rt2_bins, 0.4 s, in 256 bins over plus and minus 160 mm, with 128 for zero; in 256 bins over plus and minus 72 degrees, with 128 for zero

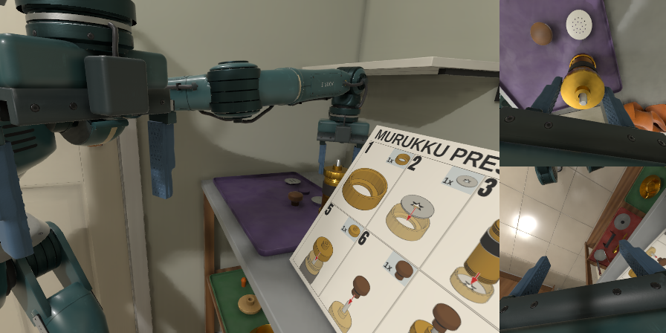R 416 15 230, 0 0 -100, 0 100 0, 110. L 466 570 134, 0 0 -100, 95 30 0, 64. Camera 628 -105 330, -50 82 -28, 85 53 3

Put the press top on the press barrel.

0 128 128 128 128 128 128 0 128 128 121 128 128 128 145
